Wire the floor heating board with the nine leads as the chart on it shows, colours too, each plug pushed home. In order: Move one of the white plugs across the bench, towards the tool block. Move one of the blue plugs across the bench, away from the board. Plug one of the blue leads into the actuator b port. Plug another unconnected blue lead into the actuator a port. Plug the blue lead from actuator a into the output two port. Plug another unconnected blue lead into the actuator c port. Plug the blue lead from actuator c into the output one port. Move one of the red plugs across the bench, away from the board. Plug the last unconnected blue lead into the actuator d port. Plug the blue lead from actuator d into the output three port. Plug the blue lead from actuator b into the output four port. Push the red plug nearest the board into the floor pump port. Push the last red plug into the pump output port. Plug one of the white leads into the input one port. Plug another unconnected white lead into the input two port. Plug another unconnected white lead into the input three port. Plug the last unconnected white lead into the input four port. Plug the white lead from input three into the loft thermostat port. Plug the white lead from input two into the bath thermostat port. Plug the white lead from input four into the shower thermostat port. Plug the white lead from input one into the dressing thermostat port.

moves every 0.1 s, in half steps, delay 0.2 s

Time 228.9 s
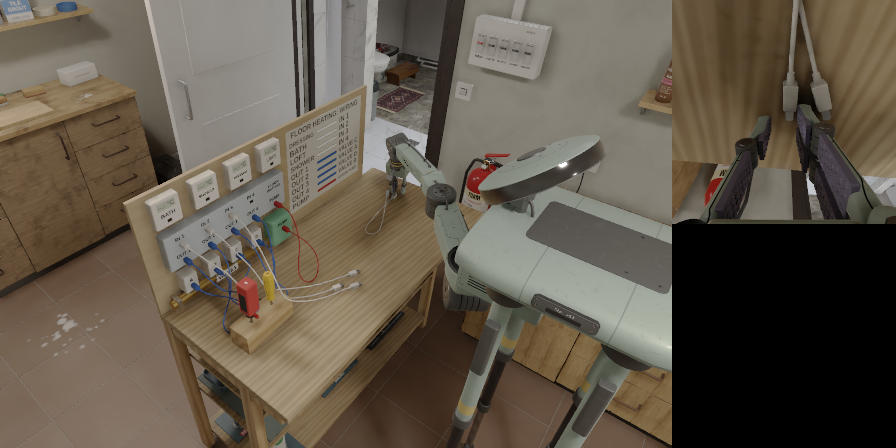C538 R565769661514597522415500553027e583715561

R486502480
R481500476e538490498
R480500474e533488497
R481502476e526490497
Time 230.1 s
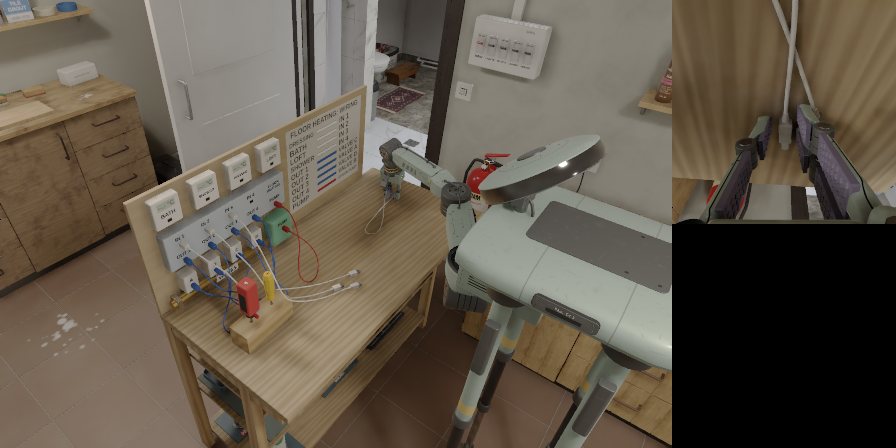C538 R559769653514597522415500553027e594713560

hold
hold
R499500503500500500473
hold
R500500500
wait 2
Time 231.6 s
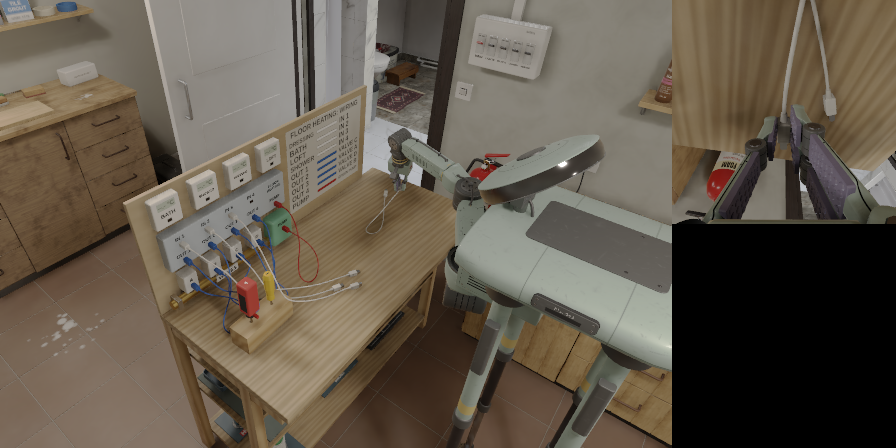C538 R570753647511596524409500541014e610704556

R580448428497460499500
R572446417498456504500e607480426
R552444407497456511500e596486423
R528442401497454515500
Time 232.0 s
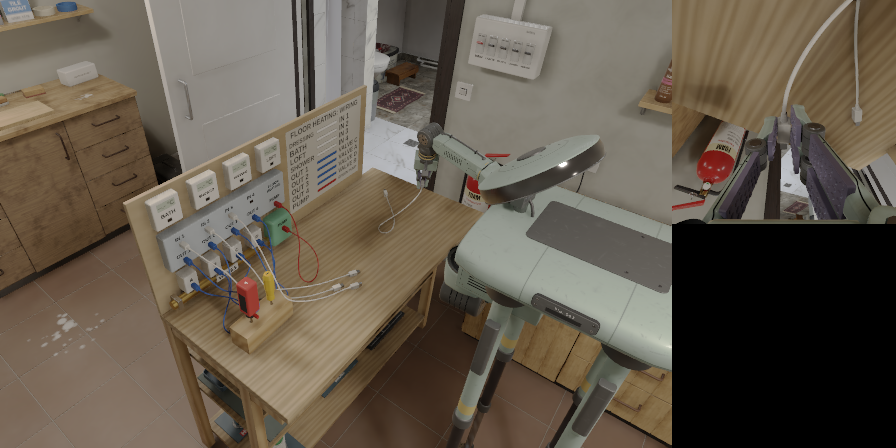C538 R586743634504596527401500515014e630700546

R500442396495452519500
R475444397494454522500e547514454
R452446398491454524500e531518470
R435450404487454526500e515520489
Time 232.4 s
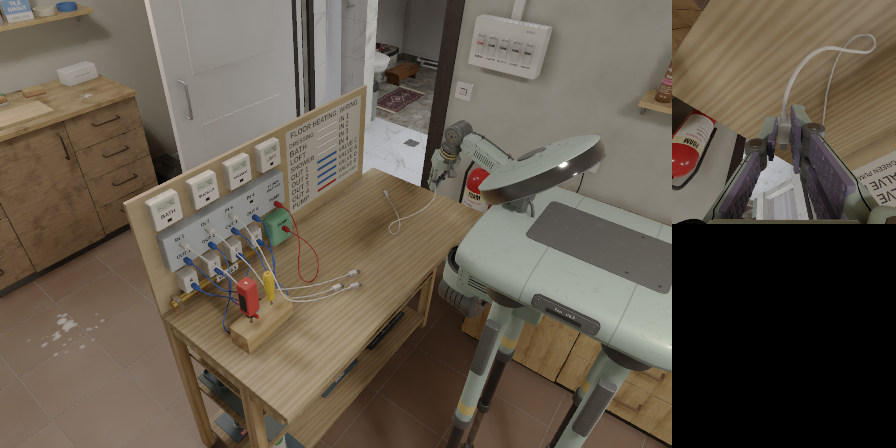C538 R590730612483596524403488481014e649699529

R423456411486458527500e501522506
R413458414484460528500e492524518
R410462421481464527500e484524528
R404466426479472528500e476522535
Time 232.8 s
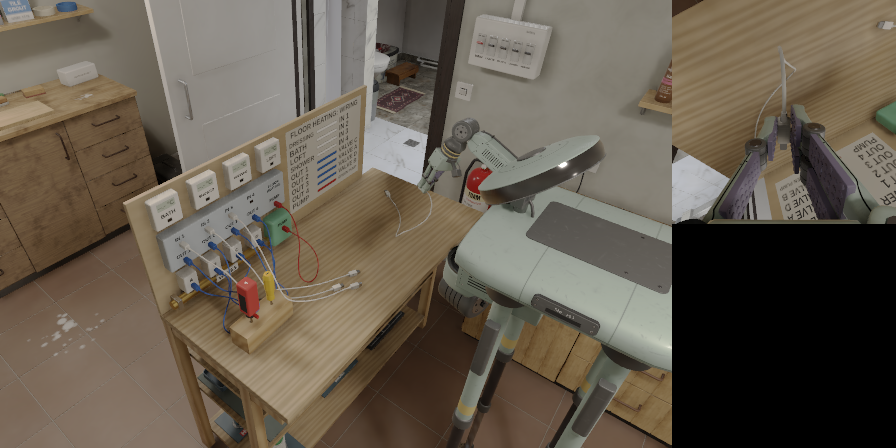C538 R575719591460591508417468453014e653703526

R399470429478480529500e475524536
R396472433478486529500e475526533
R392472438475494529500e470526536
R388474438473498530500e471528533
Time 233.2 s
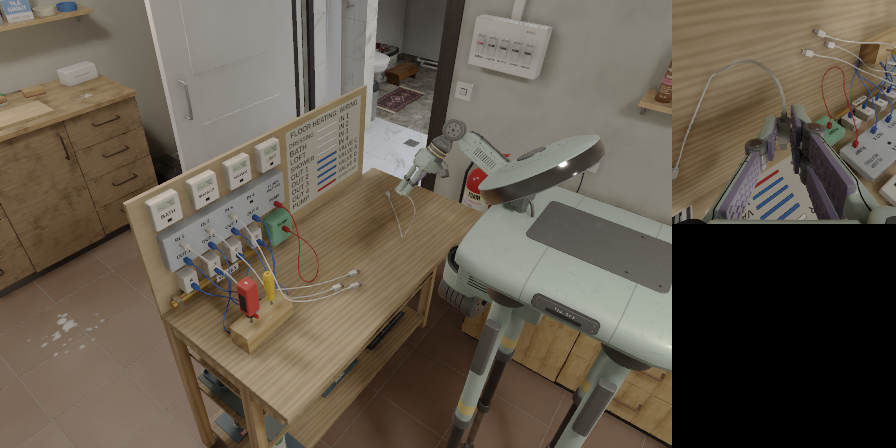C538 R551711574441579484438443446014e648708534

R388476443476500530500e467534535
R384480447476500530500e462538538
R381482451475500529500e456536540
R381486454475500529500e453540539
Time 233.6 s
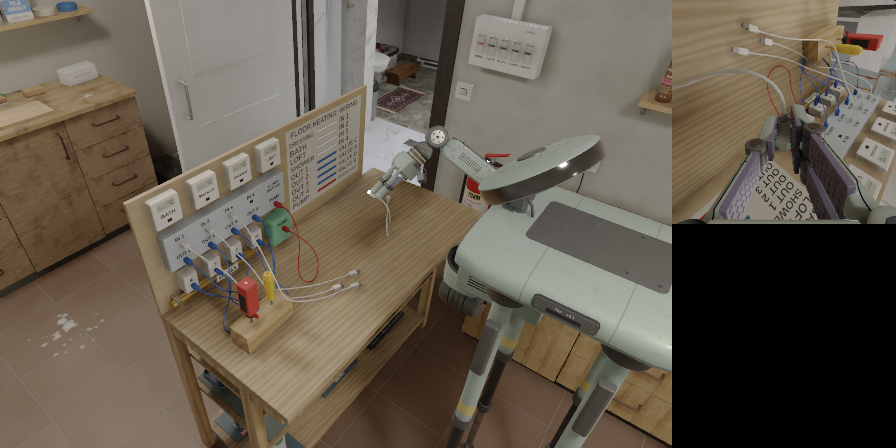C538 R530707563429564472450425456014e642712540

R381490458475500529500e446538538
R379494464477500527500e438542541
R376496470478502526500e428546540
R374500474478502526500e420544537
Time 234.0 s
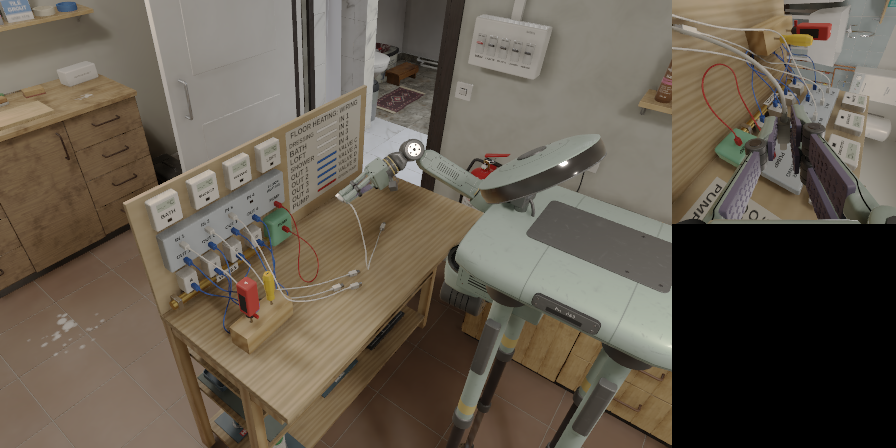C538 R501704552417540461469409473014e628721550

R373506481477502525500e415548533
R376512489481502523500e406546529
R376520498483502522500e402554522
R378524509483502519500e398554516
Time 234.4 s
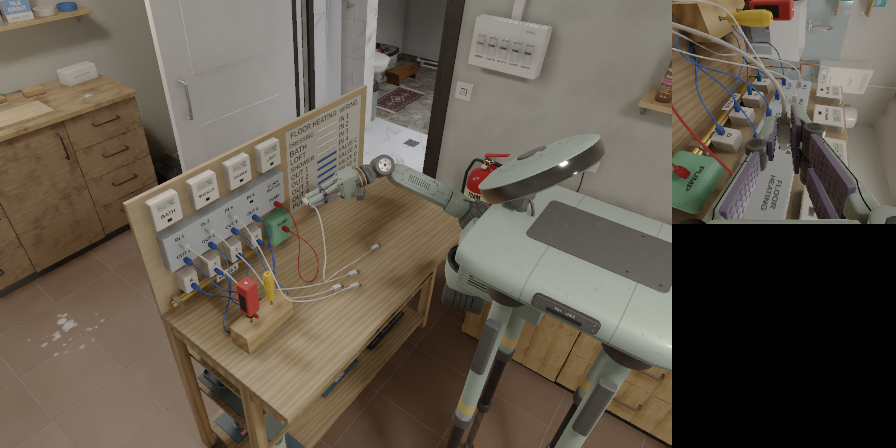C538 R478705548412522457483402486014e614728556

R381530518485502518500e393556507
R400532523487502514500e407550499
R424530524492502510500
R450520518496502505500
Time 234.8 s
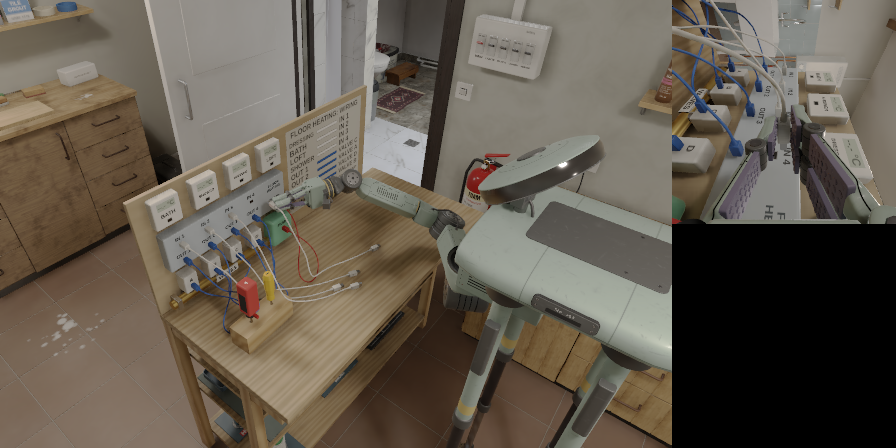C538 R452710550411505455497400497014e591739560

R477510509
R495504503498502501500
hold
hold
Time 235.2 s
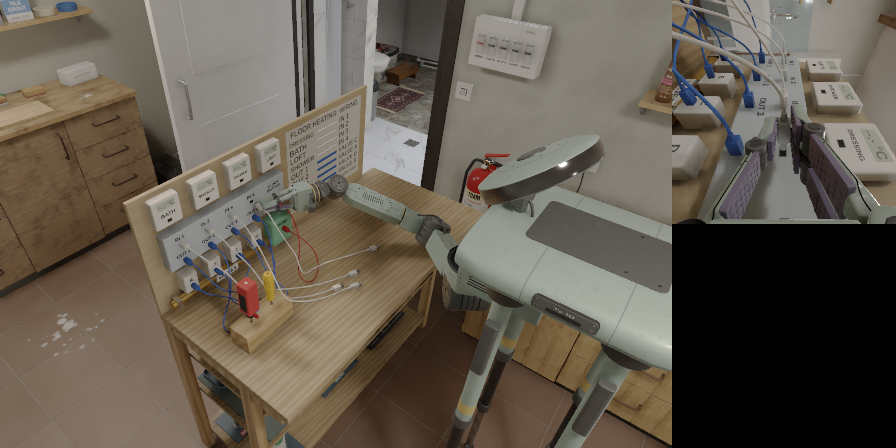C538 R444713553410500456500400500014e580745559

hold
hold
hold
hold
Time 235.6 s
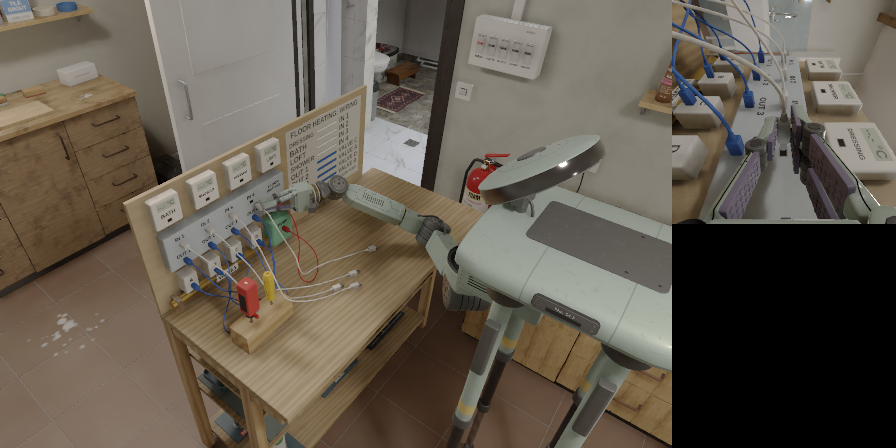C538 R444713553410500456500400500014e580745559

hold
hold
hold
hold
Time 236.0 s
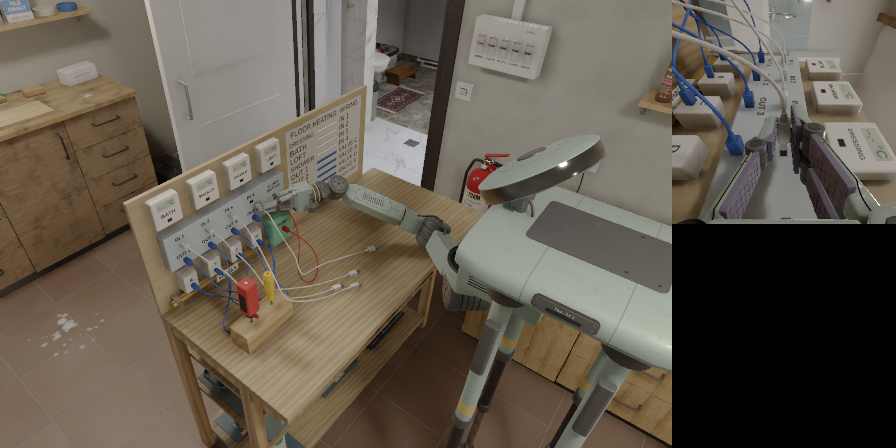C538 R444714553410500456500400500014e580745559

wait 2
R495500503500498500500
R492498507503496501500
R491498508503496501500
R492498507501496502500
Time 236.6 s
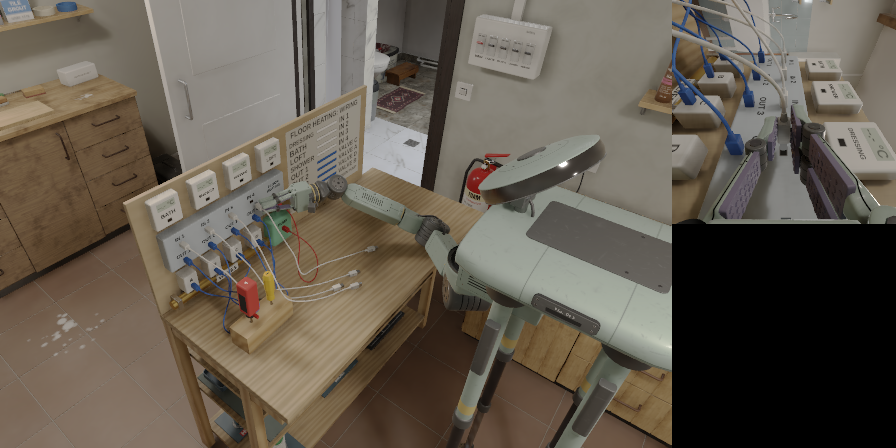C538 R443714554411500455500400500014e580745559

R492500507
R492502507
R492500507
R494498506
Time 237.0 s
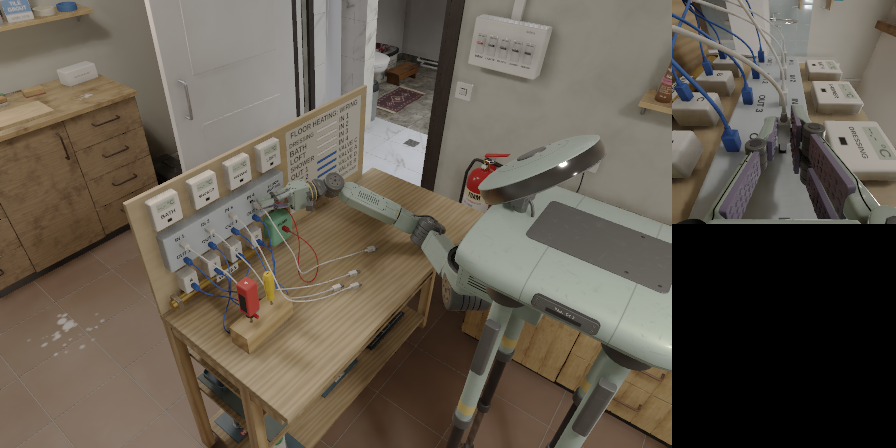C538 R441713555412500453501400499014e576745558

R495498503
R496500500
hold
R495500499
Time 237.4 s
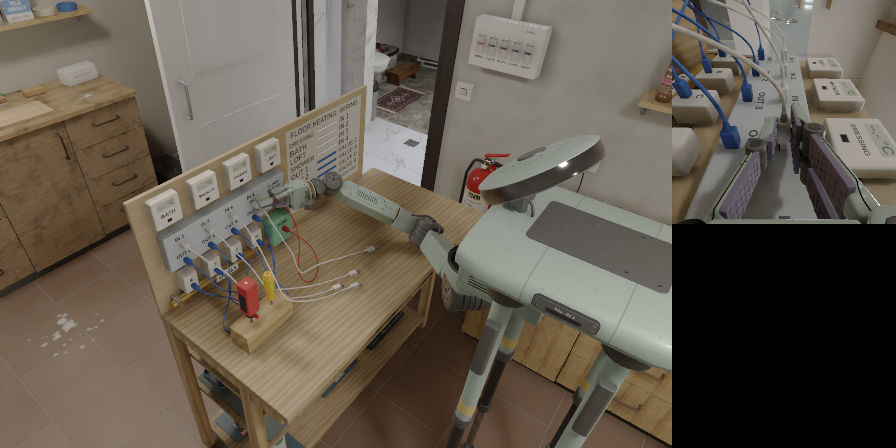C538 R440713556412500452501400499013e574745558

R495498503501496502500
R497498506501488502500
R496498509500484500500
R493498508500486500500
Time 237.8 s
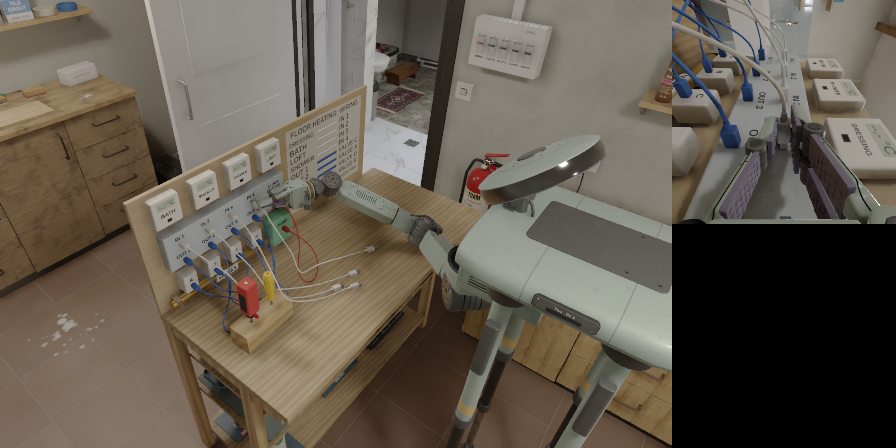C538 R440714557413500450501400499013e573745558

R493498508499492503500
R491498508
R490498511
R489498513
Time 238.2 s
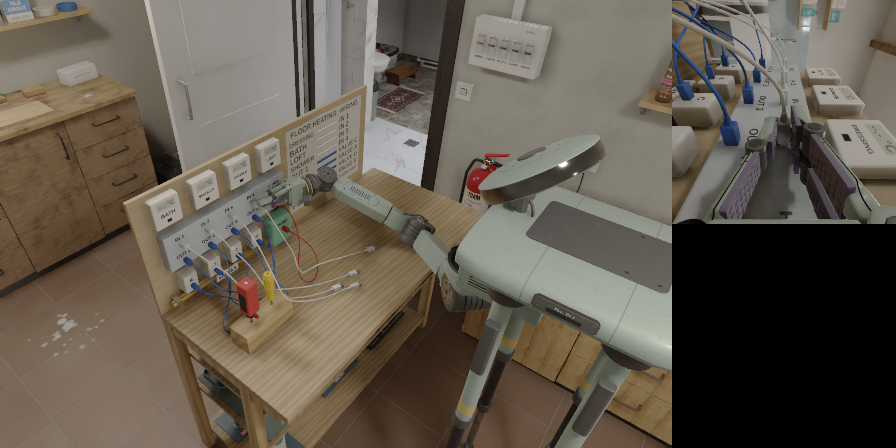C538 R439714558418500442501400499014e567744557

R487498514
R487498514
R490498515
R491498512
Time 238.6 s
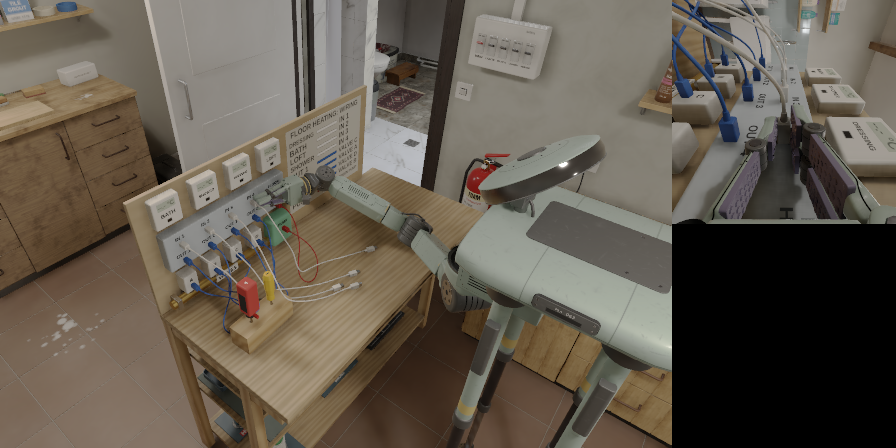C538 R438714559419500441501400499013e565743557

R492498507e506496503
R494498501
R496498500
R497498499
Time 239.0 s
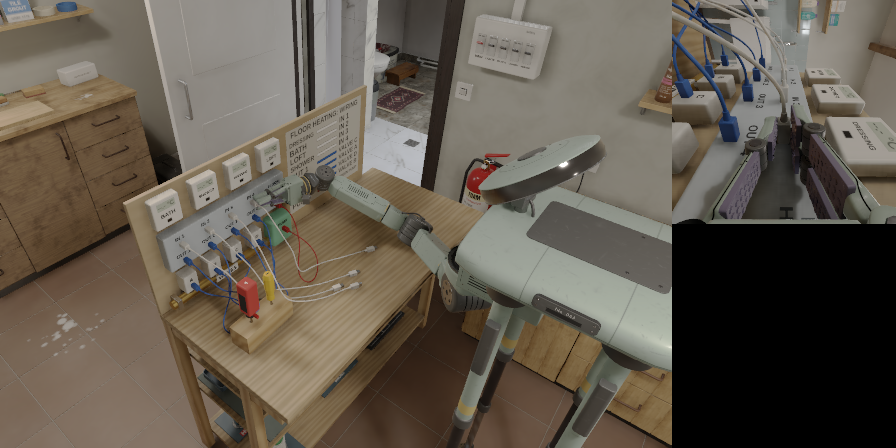C538 R438714559419500441501400499014e565743557

R497498499
hold
hold
R497498499500500500500
R498498504
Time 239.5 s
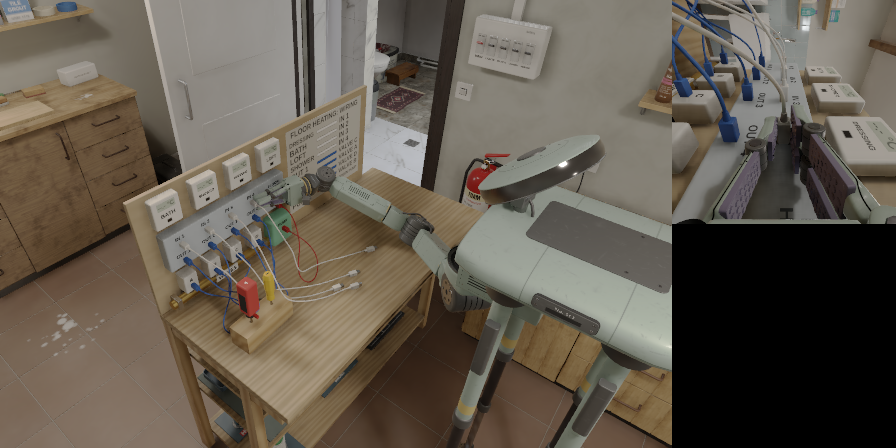C538 R438714559418499443501400499014e566743557

R498500508
R495500512
R494500513
R491500517
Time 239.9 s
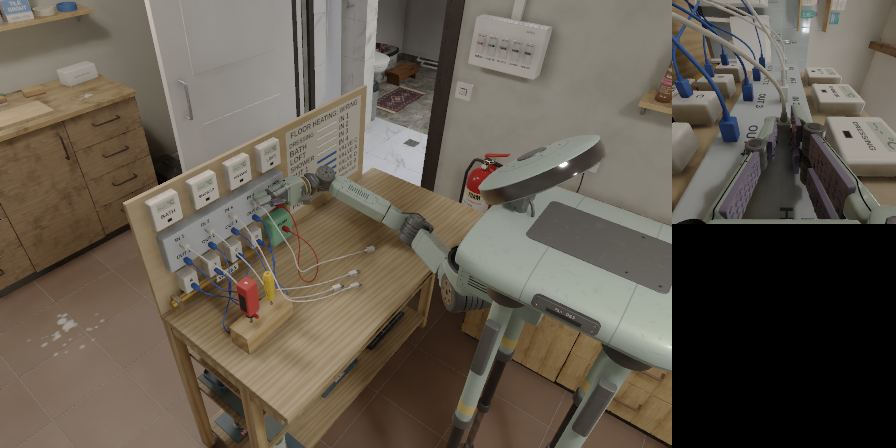C538 R438714559419500441501400499014e565743557

hold
R493500511
R494500506
R496500505
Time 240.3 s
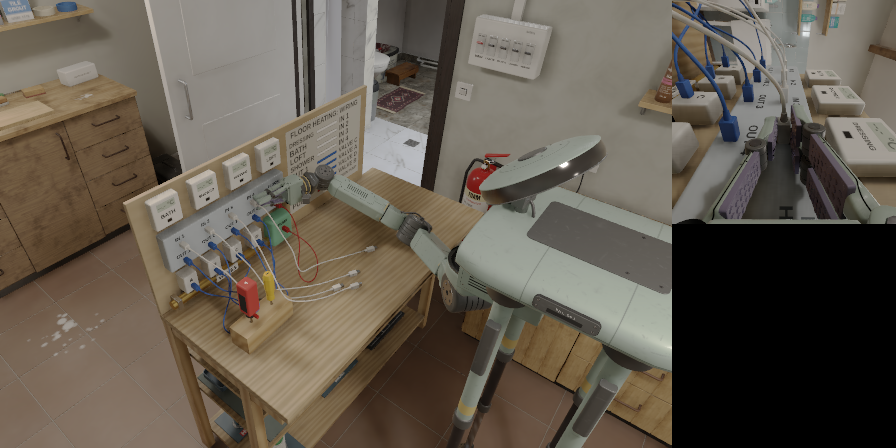C538 R438714559420500440501400499014e564742557

R498500501
R500500500
hold
hold
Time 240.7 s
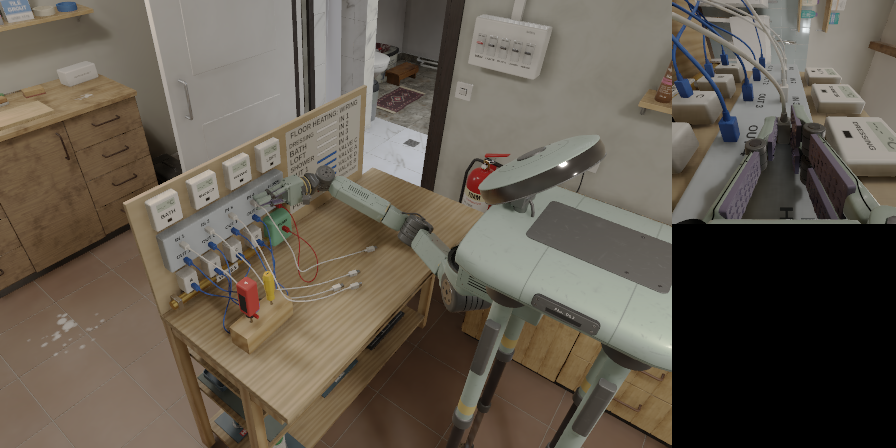C538 R438714559419500442501400499014e565743557

hold
R501500502500500500514
hold
hold
hold
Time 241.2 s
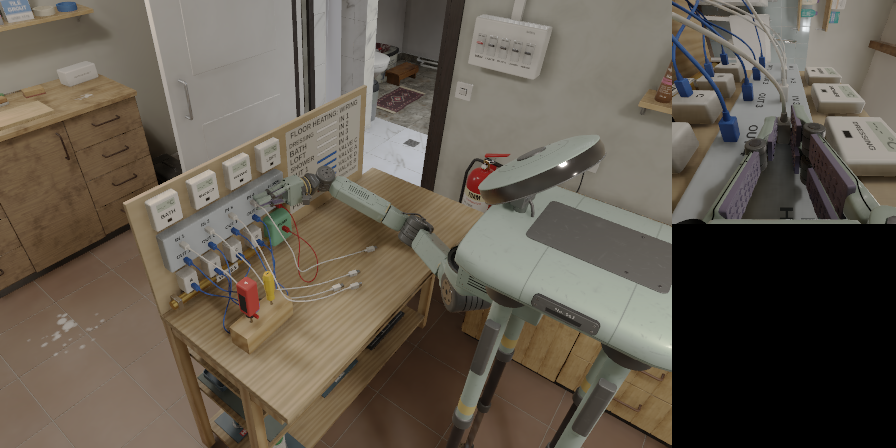C538 R438714559418499442501400499015e565743557

hold
hold
R504500502
R524500514503500498500
R550498522508500493500
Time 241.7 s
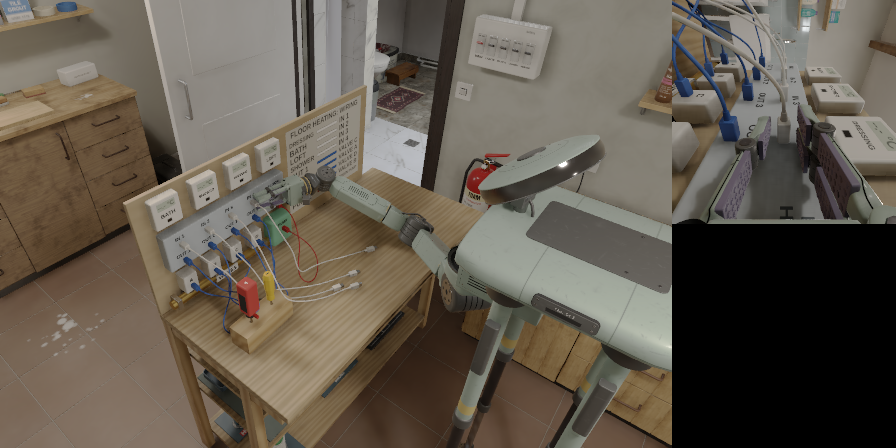C538 R439714559418499442501400499028e566743557

R579498512523500480500e574452519
R598500494541500467500e603416521
R608502472553500455500e608384514
R606508455562496448500
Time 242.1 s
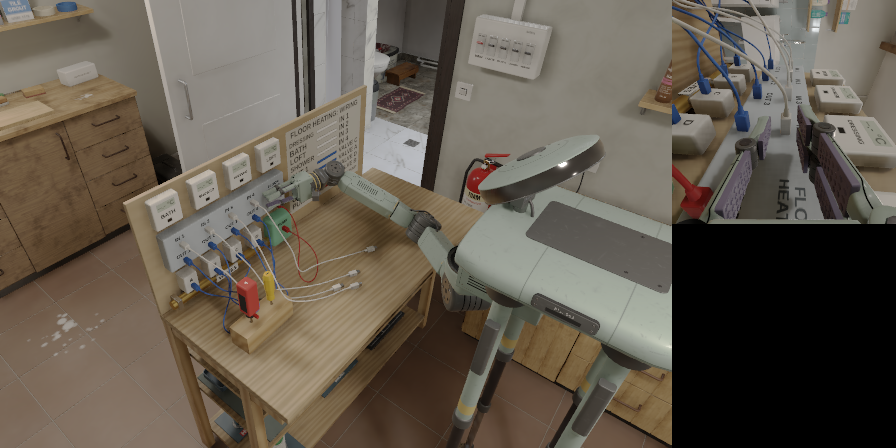C538 R449714562419510443494401490028e575739560

R593512448565470453500
R576516448560442460500e474404492
R557518455553422472500e440434493
R548518458548410483500e430458495
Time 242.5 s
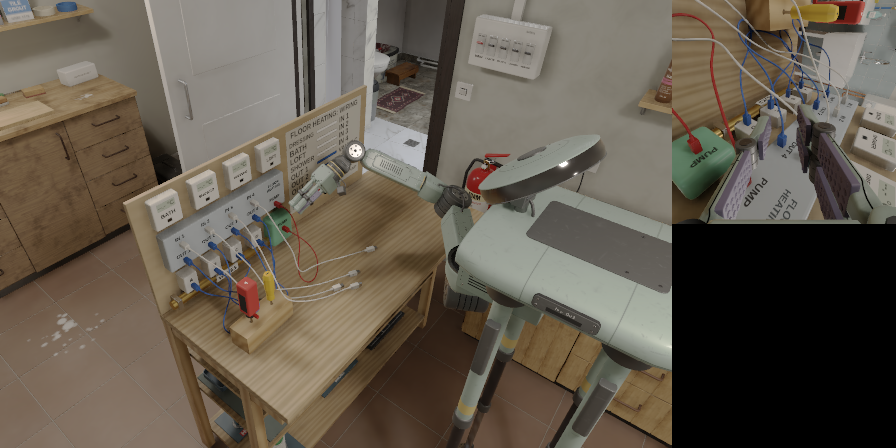C538 R472715554434559453467422448028e592714561

R540520461544406493500e439476494
R534524464541406499500e446486495
R532526467536402507500e464482493
R529526469530402512500e482474492
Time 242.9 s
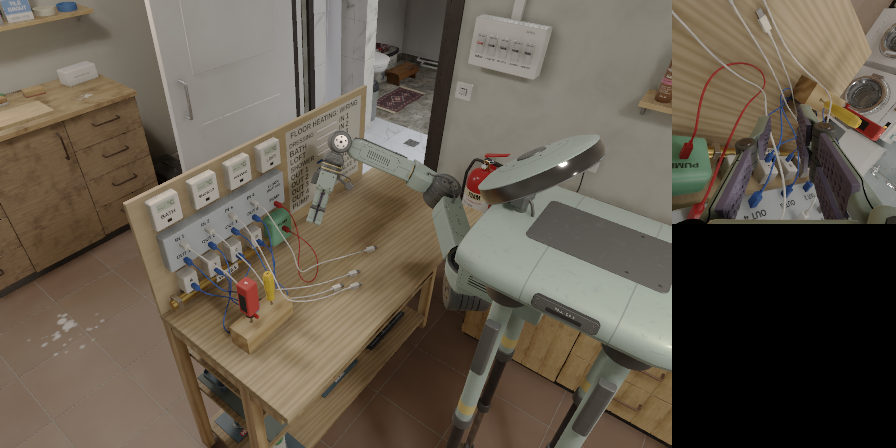C538 R483719545474584453504452412028e581704560

R526528473526402517500e496474493
R524530474521402520500e504480495
R524530477515402521500e509496499
R524532477510402522500e512498500
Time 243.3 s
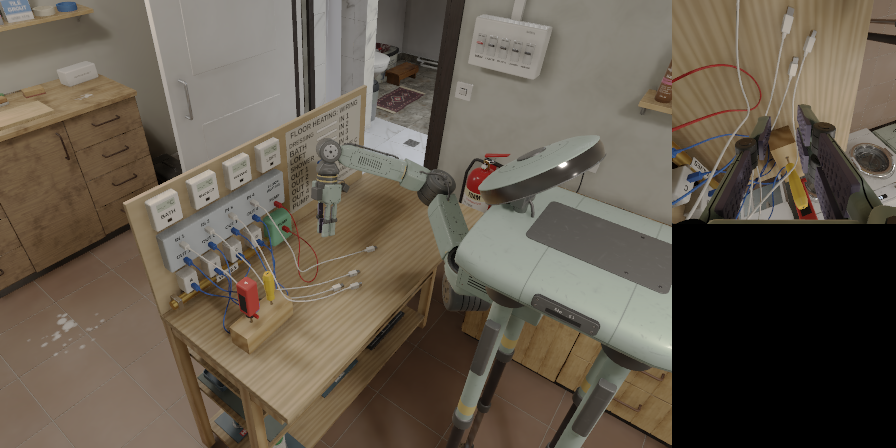C538 R490726538496594466569477431028e577699558

R523534480505400520500e513504502
R523534480500400516500e505504501
R523536480497398511500e496492498
R524536481498398504500e486490496
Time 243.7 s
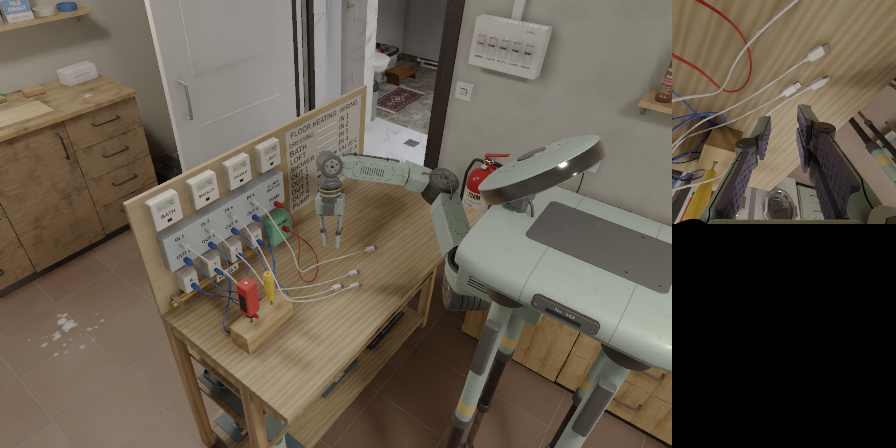C538 R495733533504597474600495496028e579699558

R524540481500400500500e482492497
R525542483500398500500e484488496
R526544485500398500500e486492496
R525548483500398500500e488514503
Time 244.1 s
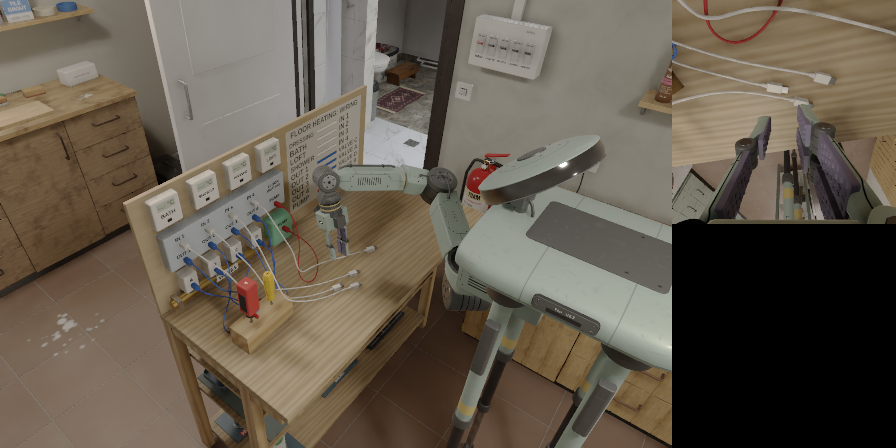C538 R500741529517597481574500568028e577697558

R523552484500404500500e493518504
R524552486500412500500e503500501
R523546489500428500500e505502501
R518538492500448500500e505514504
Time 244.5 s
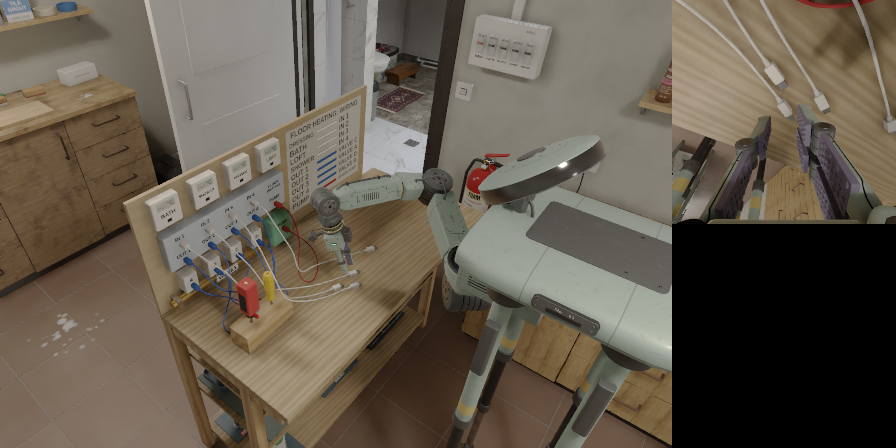C538 R506752526526597499506500600028e575699558

R510524494500472500500
hold
R500498500498498501500
hold
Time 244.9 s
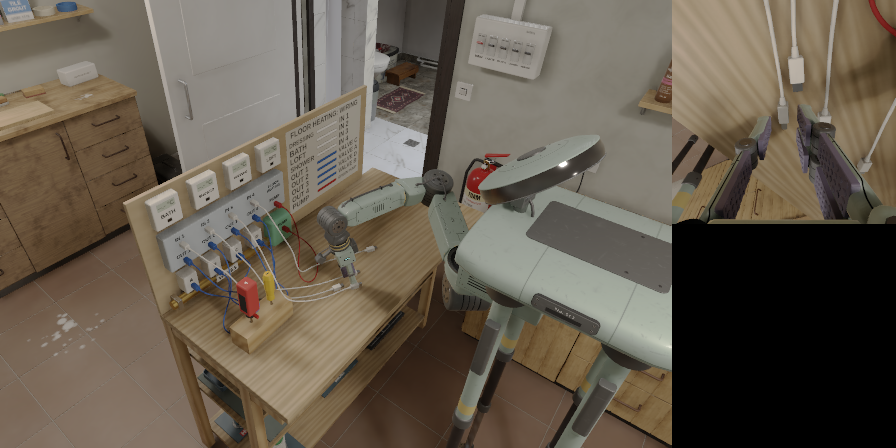C538 R510760524524597509466499594028e576700558

R500500500
R500504500
R502522499499496498500
R504540500500492500500
